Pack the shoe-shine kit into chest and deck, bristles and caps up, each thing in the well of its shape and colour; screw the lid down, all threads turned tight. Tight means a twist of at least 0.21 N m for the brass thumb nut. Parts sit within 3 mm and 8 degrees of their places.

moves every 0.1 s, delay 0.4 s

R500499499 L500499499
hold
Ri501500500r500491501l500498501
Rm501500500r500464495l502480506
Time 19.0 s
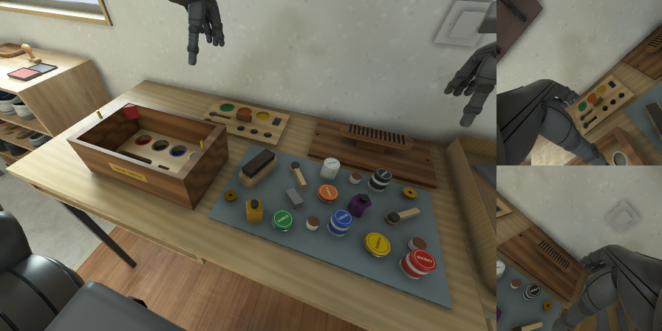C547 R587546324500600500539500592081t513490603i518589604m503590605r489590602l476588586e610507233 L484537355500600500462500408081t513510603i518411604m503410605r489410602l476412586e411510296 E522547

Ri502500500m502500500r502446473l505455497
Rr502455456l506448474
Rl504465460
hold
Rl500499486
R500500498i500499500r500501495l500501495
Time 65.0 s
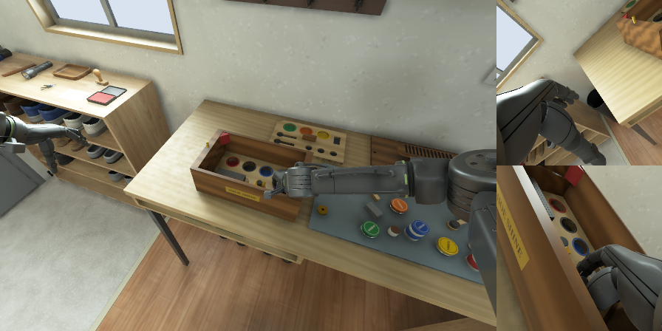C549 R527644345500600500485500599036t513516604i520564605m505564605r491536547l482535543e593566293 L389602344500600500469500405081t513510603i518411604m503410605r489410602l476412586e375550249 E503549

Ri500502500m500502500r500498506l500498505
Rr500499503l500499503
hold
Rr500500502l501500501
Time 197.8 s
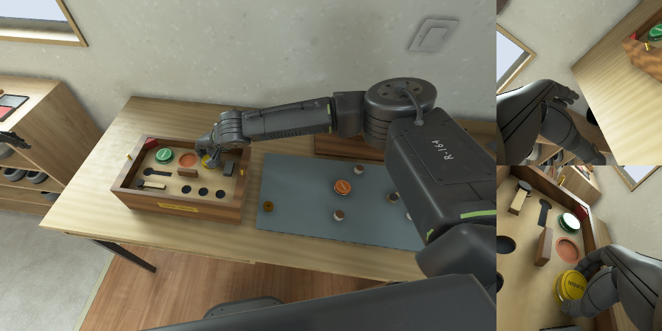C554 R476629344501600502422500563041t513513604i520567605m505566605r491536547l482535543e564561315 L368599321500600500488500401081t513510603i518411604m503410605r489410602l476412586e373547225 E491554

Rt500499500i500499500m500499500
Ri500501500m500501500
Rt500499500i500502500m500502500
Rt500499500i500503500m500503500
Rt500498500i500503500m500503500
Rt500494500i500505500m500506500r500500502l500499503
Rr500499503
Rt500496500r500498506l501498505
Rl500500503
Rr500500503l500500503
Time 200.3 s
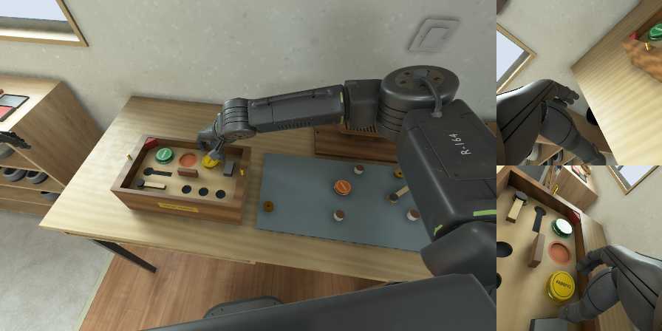C554 R482619344501600502422499563058t513504605i520575605m505574606r491534555l482533550e572554314 L368600321500600500488500401081t513510603i518411604m503410605r489410602l476412586e374547224 E491554

R578505489
R577512489e557497460
R577519490498500500500e553500457
R576523490e547501456
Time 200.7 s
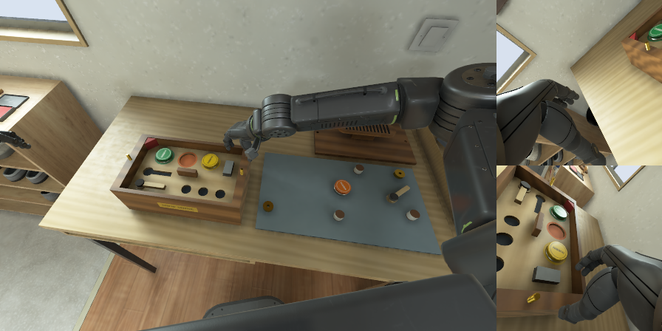C554 R503616341500600502422499563058t513504605i520575605m505574606r491534555l482533550e591551307 L368599321500600500488500401081t513510603i518411604m503410605r489410602l476412586e373547225 E491554

R575526490e543502455
R574526490
R574526490
R574525491
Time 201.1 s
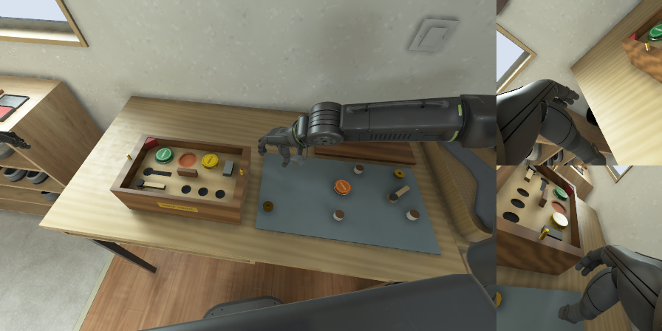C554 R526621338500600501422499563058t513504605i520575605m505574606r491534555l482533550e609551294 L368599321500600500488500401081t513510603i518411604m503410605r489410602l476412586e373547225 E491554

R573525491
R572526491
R568525491
R557524492
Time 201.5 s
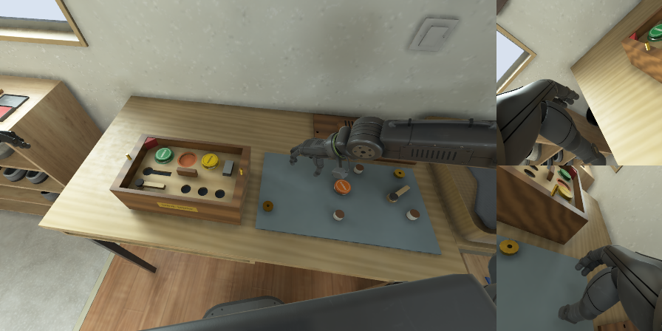C554 R549629335500600501422500563058t513504605i520575605m505574606r491534555l482533550e620552280 L368599321500600500488500401081t513510603i518411604m503410605r489410602l476412586e373547225 E491554

R544520494500500500500
R527514496
hold
R506503499
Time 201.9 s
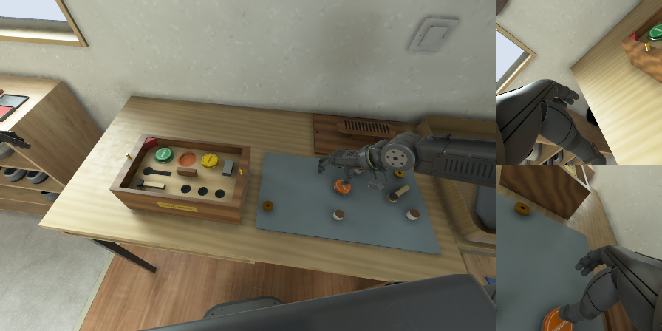C554 R567636333500600500422500563058t513504605i520575605m505574606r491534555l482533550e624553271 L368599321500600500488500401081t513510603i518411604m503410605r489410602l476412586e373547225 E491554

hold
hold
hold
R500505499
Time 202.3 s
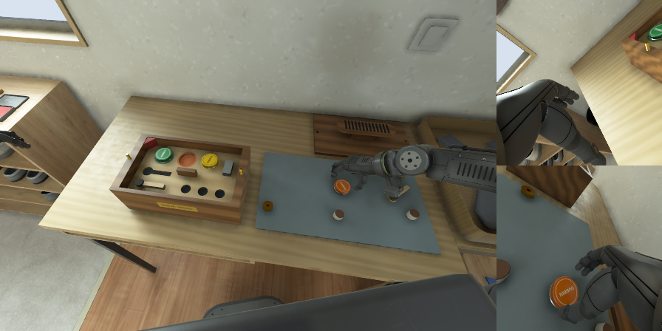C554 R576640332500600500422499563058t513504605i520575605m505574606r491534555l482533550e626554266 L368599321500600500488500401081t513510603i518411604m503410605r489410602l476412586e373547225 E491554

R500511499t500503500i500497500m500497500
R500517499i500499500m500499500
R500518499t500509500i500496500m500496499r500500499l500500499
R500514499t500501500i499500500m500499500r500499500l500500501
Rt500507500i500496500m500496499l500500499
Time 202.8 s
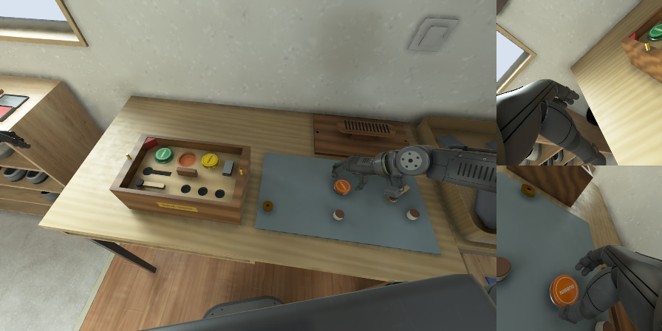C554 R576641332500600500422500563058t513504605i520575605m505574606r491534555l482533550e626554267 L368599321500600500488500401081t513510603i518411604m503410605r489410602l476412586e373547225 E491554

Rt500498500i500499500m500499500r500500501l500500501
Rt500502500i500498500m500498500
Rt500503500i500495500m500495501
Rm500495500
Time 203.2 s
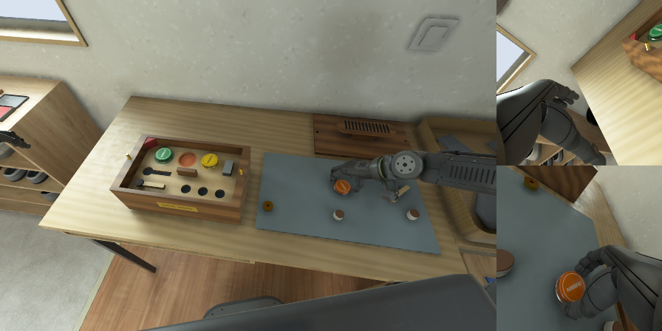C554 R576646332500600500422500563049t513510605i520572605m505571605r491534555l482533550e625556269 L368599321500600500488500401081t513510603i518411604m503410605r489410602l476412586e373547225 E491554

Rt500499500i500495500
Rt500504499i500499499m500499499
Rt501512498i500497499m500496499r500500498l501500498
Rt501521496i499494499m500494498
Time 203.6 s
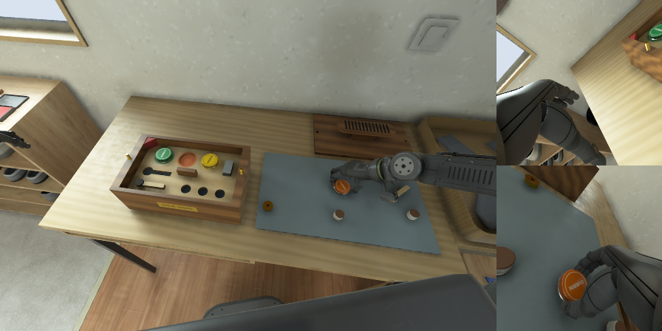C554 R576647332500600500422500563046t513511605i520569605m505569605r491534556l482533550e625556270 L368599321500600500488500401081t513510603i518411604m503410605r489410602l476412586e373547225 E491554

Rt501519497i499492500m500492499r500500497
Rt501519497i499490499m500490498l501500498
Rt501518497i499489499r500500498
Rr500500498l500500498
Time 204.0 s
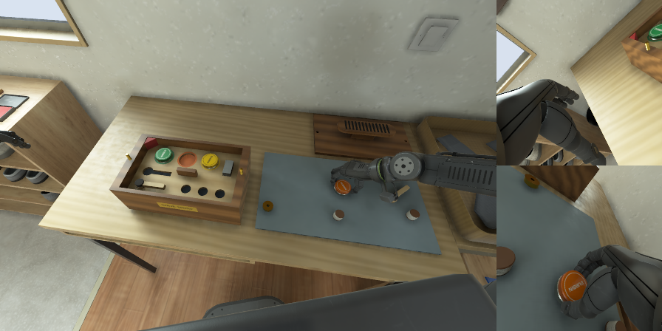C554 R576647332500600500422500563043t513512604i520568605m505567605r491534555l482533550e625556269 L368599321500600500488500401081t513510603i518411604m503410605r489410602l476412586e373547225 E491554

Rr500500498l500500498
hold
Rr500500498l500500498
hold
hold
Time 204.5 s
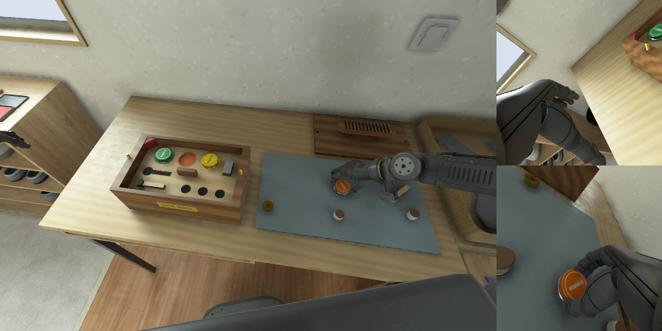C554 R576647332500600500422500563041t513513604i520567605m505567605r492534551l482533546e625556269 L368599321500600500488500401081t513510603i518411604m503410605r489410602l476412586e373547225 E491554

Rr500501498l500501498
hold
R499499499
hold
Rr500501499l500501500
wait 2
R496490500
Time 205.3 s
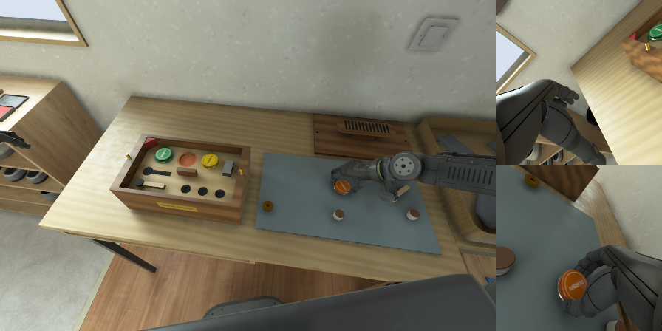C554 R576647332500600500422500563041t513513604i520567605m505567605r492534548l482534543e625556269 L368599321500600500488500401081t513510603i518411604m503410605r489410602l476412586e373547225 E491554

R489479500
R474471502
R459467504500500500500
R445468506
R437469507
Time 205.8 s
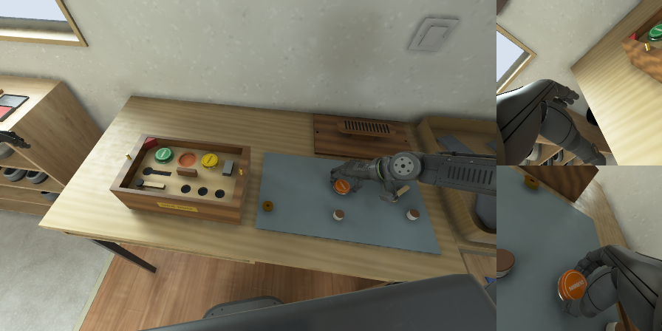C554 R575645332500600500422500563041t513513604i520567605m505567605r492535547l481535543e625555269 L368599321500600500488500401081t513510603i518411604m503410605r489410602l476412586e373547225 E491554

R433470507
R432470507
R432470507
R432470507e470495542
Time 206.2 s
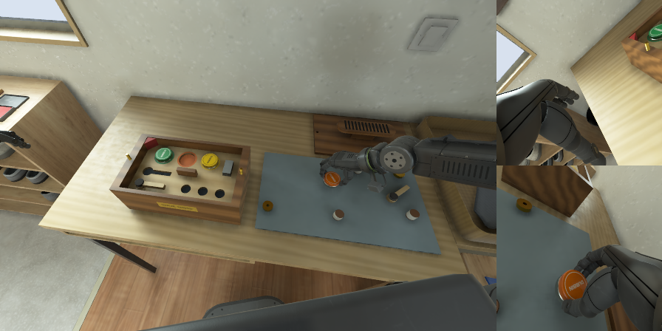C554 R561635334500600500422500563041t513513604i520567605m505567605r492535547l481535543e623553274 L368599321500600500488500401081t513510603i518411604m503410605r489410602l476412586e373547225 E491554

R432471507e465492544
R432471507e462491543
R432471506
R432473506
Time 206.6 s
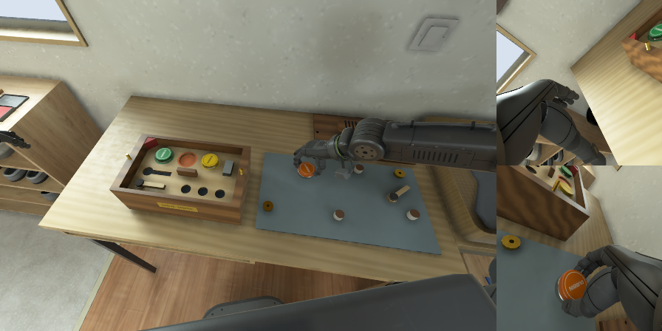C554 R540626337500600500422500563041t513513604i520567605m505567605r492535547l481535543e616553285 L368599321500600500488500401081t513510603i518411604m503410605r489410602l476412586e373547225 E491554

R431478506
R430485507
R428492507e439500535
R427497507
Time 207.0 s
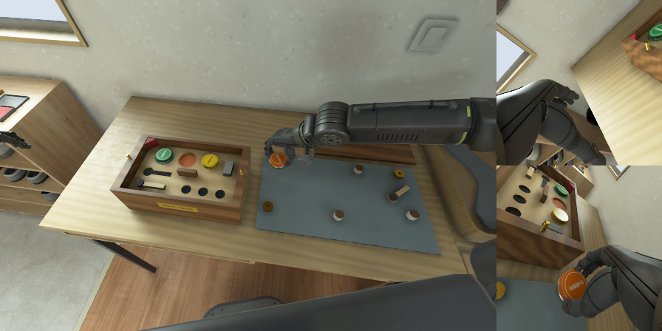C554 R522619339500600500422500563041t513513604i520567605m505567605r492535547l481535543e607551295 L368600321500600500488500401081t513510603i518411604m503410605r489410602l476412586e373547225 E491554

R427502507
R428506507
R428509507
R429511507e429513510
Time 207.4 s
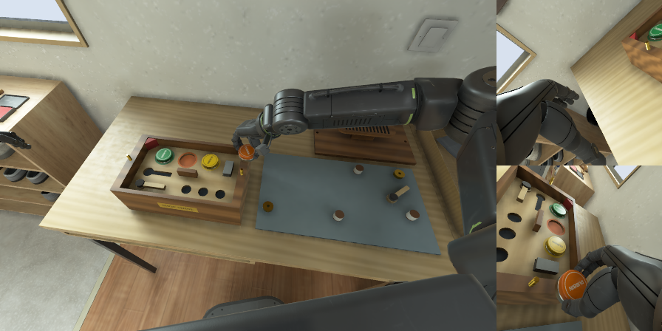C554 R497614342500600499422501563041t513513604i520567605m505567605r492535547l481535543e586550310 L368599321500600500488500401081t513510603i518411604m503410605r489410602l476412586e373547225 E491554

R434513506e432514505
R442515506e437513501
R458521504
R473523503
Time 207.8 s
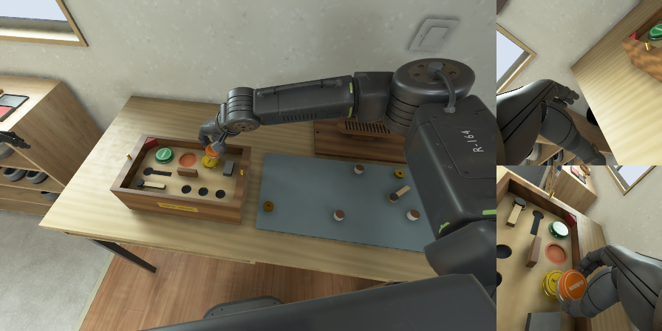C554 R477616344501600499422501563041t513513604i520567605m505567605r492535547l481535543e570553315 L368599321500600500488500401081t513510603i518411604m503410605r489410602l476412586e373547224 E491554

R487518501
hold
hold
hold
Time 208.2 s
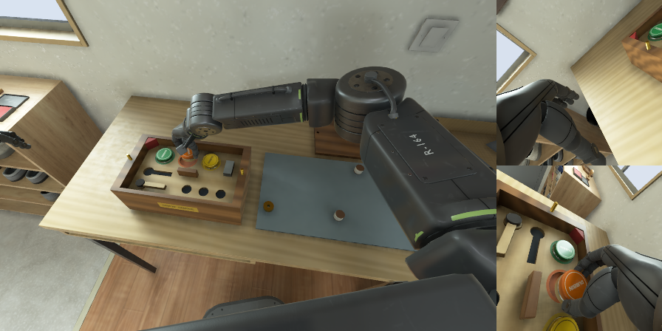C554 R459622346500600499422501563041t513513604i520567605m505567605r492535547l481535543e549558316 L368599321500600500488500401081t513510603i518411604m503410605r489410602l476412586e374547224 E491554

hold
hold
hold
hold
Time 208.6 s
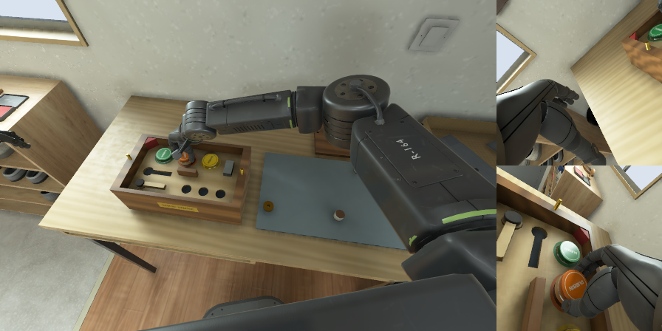C554 R457625347500600500422500563041t513513604i520567605m505567605r492535547l481535543e547560315 L368599321500600500488500401081t513510603i518411604m503410605r489410602l476412586e373547224 E491554

R503499500
hold
hold
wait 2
R502499499
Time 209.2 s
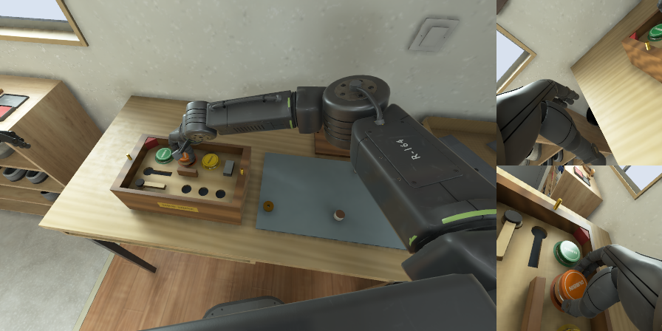C554 R458625347500600500422500563041t513513604i520567605m505567605r492535547l481535543e547560315 L368599321500600500488500401081t513510603i518411604m503410605r489410602l476412586e374547224 E491554

R503500500
R503501500
R502503500
R502504499
R501505499
R501505499
R501505499
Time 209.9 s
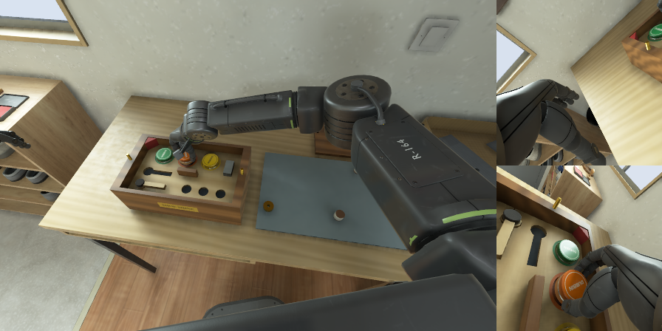C554 R458625347500600500422500563041t513513604i520567605m505567605r492535547l481535543e547560315 L368599321500600500488500401081t513510603i518411604m503410605r489410602l476412586e373547224 E491554

R501505499
R502505499
hold
hold
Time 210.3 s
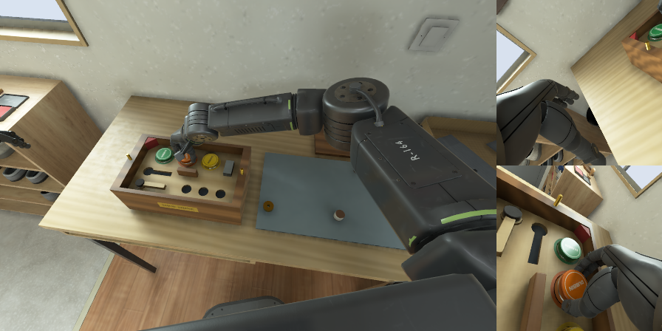C554 R458627347500600500422500563041t513513604i520567605m505567605r492535547l481535543e547561315 L368599321500600500488500401081t513510603i518411604m503410605r489410602l476412586e374547224 E491554

R501500499
hold
hold
Rt501514498i498493499m501493498r500501500
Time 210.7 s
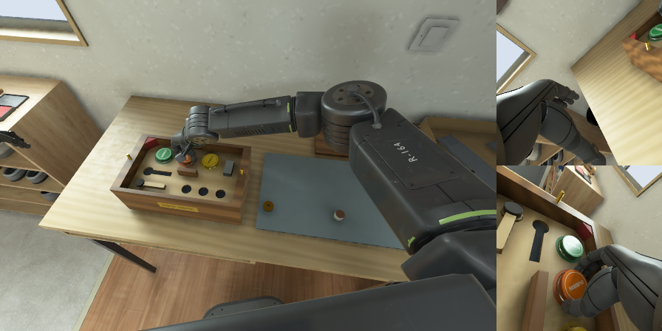C554 R458629347500600500422500563041t513513604i520567605m505567605r492535547l481535543e547562315 L368599321500600500488500401081t513510603i518411604m503410605r489410602l476412586e374547224 E491554

Rt500505500i499498500m500497500r500501500
Rt500499500i500501500m500501500r500499500
Rt500499500i501501500r500499500
Rt500499500i500502500m500502500
Rt500498500i500503500m500503500
Rt500494500i500506500m500506500r500500501l500499501
Rt500494500r500498502l500500502
Ri500503500r500499505l500499503
Rl501498503
Rr500500503l501498504
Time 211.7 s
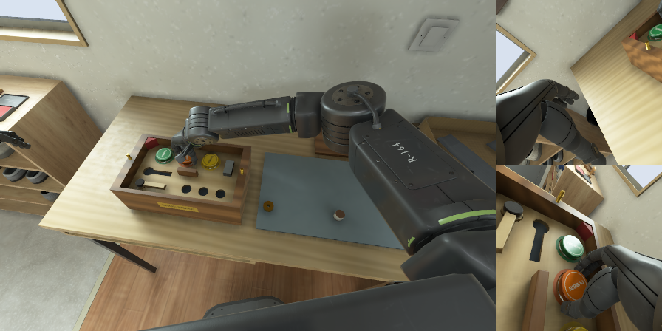C554 R458629347500600500422500563046t513510605i520570605m505569605r492535547l481535543e547562315 L368599321500600500488500401081t513510603i518411604m503410605r489410602l476412586e373547225 E491554

Rr500500502
Rr500500502l500500503
hold
Rr500500502
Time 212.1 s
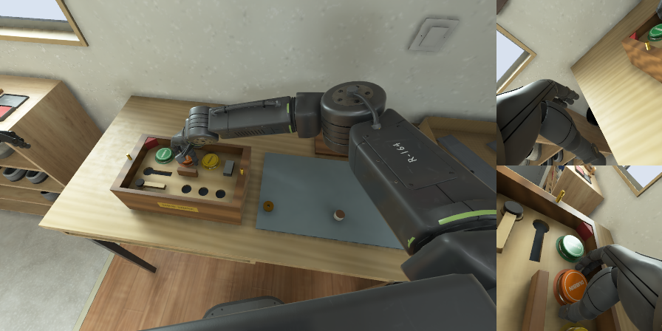C554 R458629347500600500422500563057t513505605i520574605m505574605r492534552l482533546e547562315 L368599321500600500488500401081t513510603i518411604m503410605r489410602l476412586e374547224 E491554

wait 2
R502486499t500499500i500501500m500501500
R503473499
R510464498500501500500
R520465497t500502500i500497500m500497500e521477504
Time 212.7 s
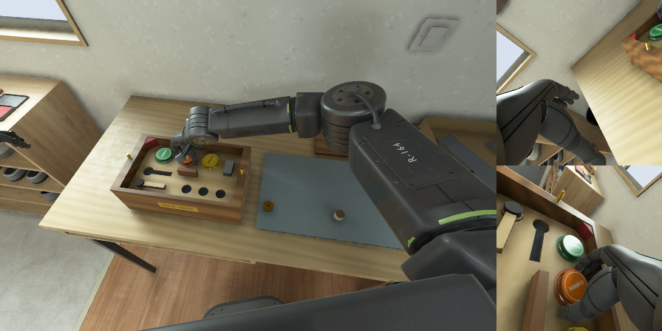C554 R458629347500600500422500563057t513504605i520574605m505574605r492534555l482533550e547562315 L368599321500600500488500401081t513510603i518411604m503410605r489410602l476412586e373547224 E491554

R537474495499503499500t500508500i500491500m500491500e534481503
R553484494499503499500t500511500i500488500m500488500e550484500
R566492493499504499500t500511500i500488500m501488500e558490497
R573496492499504499500t500511500m501495500e565493492
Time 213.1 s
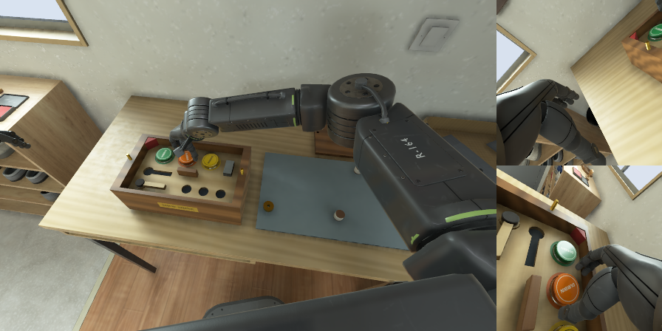C554 R460620347500600500423500563058t513504605i520575605m505574605r492534555l482533550e550557316 L368599321500600500488500401081t513510603i518411604m503410605r489410602l476412586e374547224 E491554

R576498491499505499500t500505500i500495500m500495500e567494487
R576499491499505499500t500503500i500496500m500496500e567495482
R576500491499505499500i500499500m500498500e564494478
R576501491498505499500t500507498i499496499m500496499r500500499l501500499e564493473
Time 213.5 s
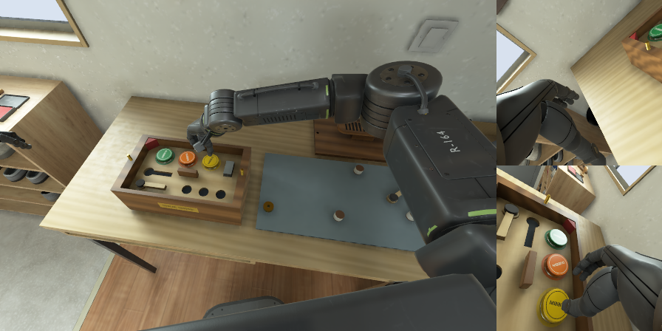C554 R477617345500600500425500566033t513516605i520561605m506561605r492534555l482533550e567554315 L368600321500600500488500401081t513510603i518411604m503410605r489410602l476412586e373547225 E491554

R577502491498505499500t500502500i500499500m500499500r500500501l501500500
R577504491498505499500t501508498i499496499m500496499r500500499l500500499
R576508491499504499500t500499500i500501500m500501500r500500501l500500501
R576511491499504499500t500498500
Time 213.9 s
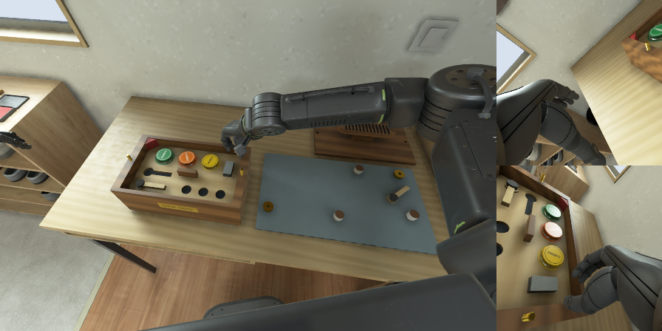C554 R500617343501600500429501570026t513520604i520558605m505558605r492534555l482533550e587552309 L368600321500600500488500401081t513510603i518411604m503410605r489410602l476412586e373547225 E491554

R575514491499504499500
R575515491499505499500t500498501e543499454
R575516491499505499500
R574516491499505499500
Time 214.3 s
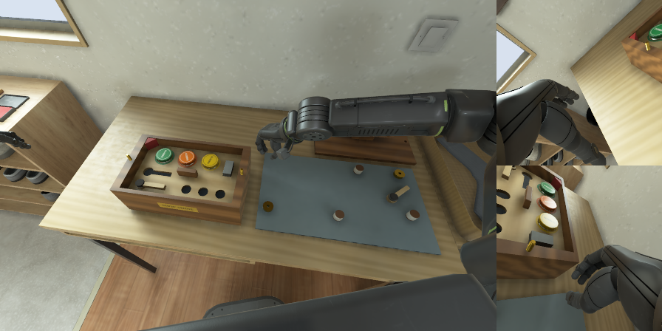C554 R523618341501600499432502573021t513523604i520557605m505557605r492534555l482533550e605552297 L368599321500600500488500401081t513510603i518411604m503410605r489410602l476412586e373547225 E491554

R574516492499505499500
R574515492499505499500
R574515492499505499500
R574515492499505499500
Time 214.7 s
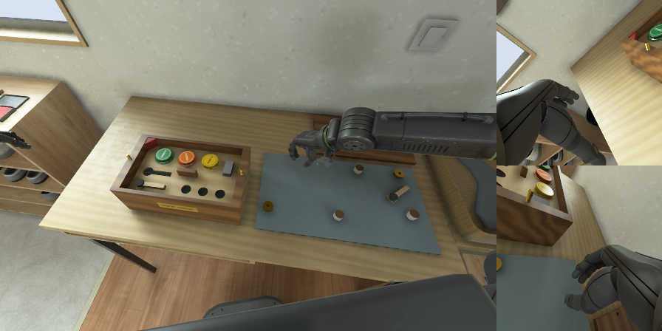C554 R545623338502600497436503577024t513521605i520557605m505558605r492534556l482533550e618552282 L368599321500600500488500401081t513510603i518411604m503410605r489410602l476412586e373547225 E491554

R574515491499504499500
R574516492499504499500
R574515492499505499500
R574515492499505499500
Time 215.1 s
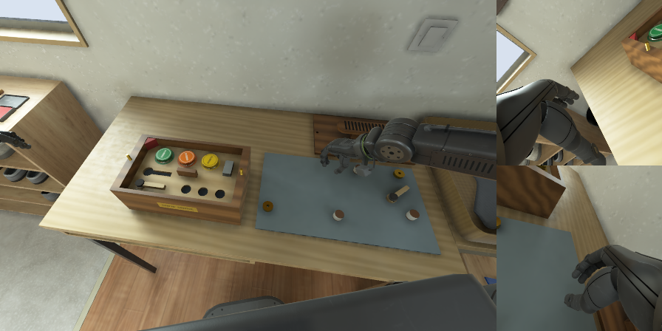C554 R568628336502600496440504580024t513521605i520557605m505558605r492534556l482533550e626552268 L368599321500600500488500401081t513510603i518411604m503410605r489410602l476412586e373547225 E491554

R574515492500505499500
R574515492500505499500
R572515492500504499500
R568515492500504499500
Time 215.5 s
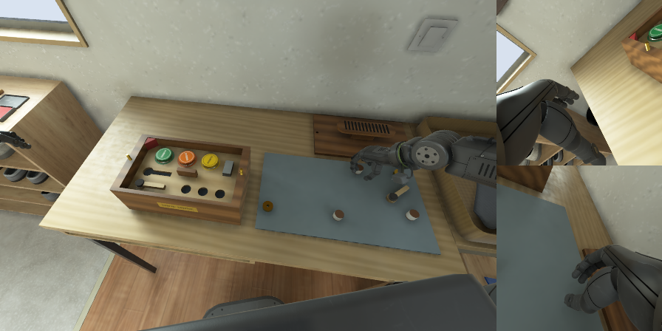C554 R590633333503600495444506583024t513521605i520557605m505558605r492534556l482533550e629552257 L368599321500600500488500401081t513510603i518411604m503410605r489410602l476412586e373547225 E491554

R557514493500503499500
R544513495500503499500
R527509497
R514505498
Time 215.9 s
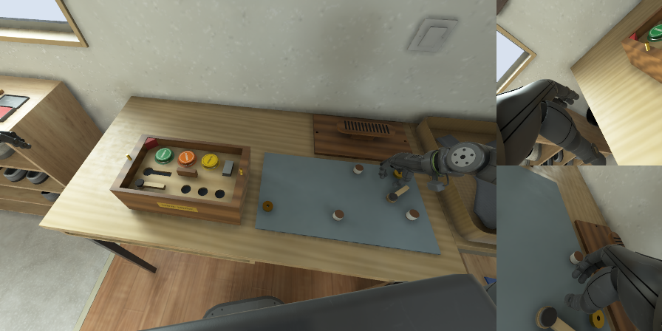C554 R610637332503600494447506585024t513521605i520557605m505558605r492534556l482533550e630552254 L368599321500600500488500401081t513510603i518411604m503410605r489410602l476412586e373547225 E491554

hold
hold
hold
hold
